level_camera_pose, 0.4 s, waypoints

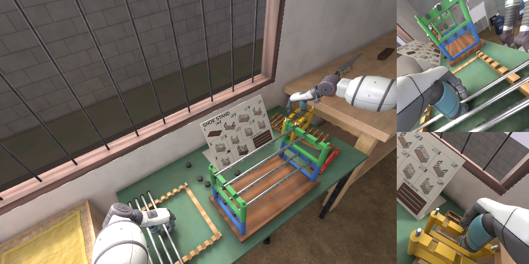R 461 799 958, -2 100 2, -67 -3 74, 12, tips 21 41 153, 34 74 155, 9 74 154. L -261 893 374, 2 100 2, -86 3 -52, 8, tips 21 -44 153, 34 -72 154, 9 -72 154. Base. Camera 918, -9 67 74, 99 13 0
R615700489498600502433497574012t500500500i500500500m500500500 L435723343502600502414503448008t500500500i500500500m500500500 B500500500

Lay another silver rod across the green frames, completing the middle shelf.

R615689490498600502432497574000t501511497i499493498m500496498 L435713344503600502415504448000t501488497i499506498m500505498
